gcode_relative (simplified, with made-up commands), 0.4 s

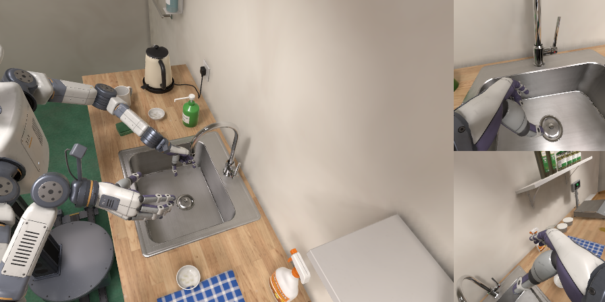R 473 -334 1387, 72 48 -50, 59 -80 8, 96, tips 15 -12 123, 21 106 124, 4 106 125, -13 107 122, -28 104 102. L 634 24 933, 15 -46 -88, -95 -30 0, 54, tips 15 1 124, 15 -94 125, 6 -43 74, -10 -40 66, -21 -39 59. Base. Camera 454 -742 2032, 28 58 -76, 95 -27 14

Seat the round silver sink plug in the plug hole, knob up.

T2 G91 G1 X2.0 Y25.0 Z34.1 A0.0 B0.0 C0.0 S54.7
